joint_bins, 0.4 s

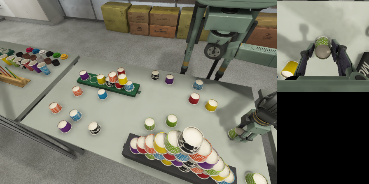R joints -75 97 82 108 -99 -96 56, 667 162 869, 0 0 -100, 100 -1 0, 51. Torso joints 608. Base. Camera 1037 -183 1517, -57 -25 -78, -33 94 -7

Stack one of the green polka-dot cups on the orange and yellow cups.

147 138 118 150 113 127 85 115 128 128 128 128
